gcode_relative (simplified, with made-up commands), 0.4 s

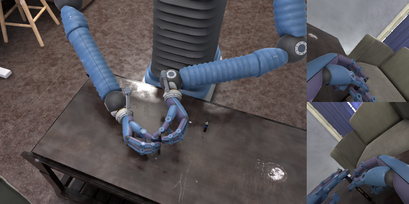R 792 118 78, 3 100 -4, 100 -3 0, 7, tips 15 31 144, 24 53 143, 6 53 142, -9 36 57. L 791 126 116, 96 -24 -12, -24 -97 6, 17, tips 14 -25 145, 24 -57 143, 7 -57 142, -9 -32 70. Camera 1203 262 807, -59 -23 -77, -37 93 0

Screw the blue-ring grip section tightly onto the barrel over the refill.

T1 G91 G1 X0.2 Y-1.3 Z-0.1 A0.0 B0.0 C0.0 S0.0
T2 G91 G1 X-0.7 Y-1.2 Z-0.1 A0.1 B-0.2 C2.9 S15.7
